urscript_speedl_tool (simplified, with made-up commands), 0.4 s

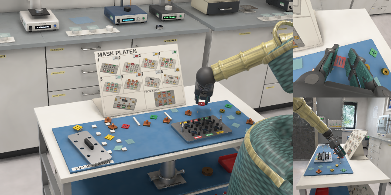R 312 892 1742, 9 76 64, 99 1 -15, 29. Camera 963, 3 46 89, 100 -6 0

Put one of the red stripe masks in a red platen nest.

speedl(in_tool([-0.113, -0.015, -0.140, 0.45, 0.00, -0.52]), a=5)
rq_move(210)
